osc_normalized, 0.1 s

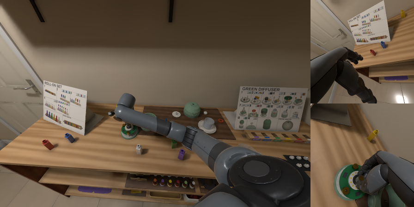R 620 -73 80, -24 -1 -97, 97 -1 -24, 12, tips 17 31 123, 25 60 125, 6 59 124, -14 43 56. L 427 428 291, -1 1 -100, -100 0 1, 96, tips 17 13 122, 29 -106 123, 6 -107 125, -18 -107 121. Base. Head -25 38. Camera 128 -36 611, 71 -34 -62, -43 -90 0

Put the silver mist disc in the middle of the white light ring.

[0.004, -0.001, -0.003, 0.000, -0.015, 0.000, 1.00, 0.000, 0.000, 0.000, 0.000, 0.000, 0.000, 0.000, 0.000, 0.000, 0.000, 0.000, 0.000, 0.000, 0.000, 0.000, 0.000, 0.000, 0.000, -1.00, 0.000, 0.000, 0.000, 0.000, 0.000, 0.000, 0.000, 0.000, 0.000, 0.000, 0.000, 0.000, 0.000, 0.000, 0.000, 0.000, 0.000]
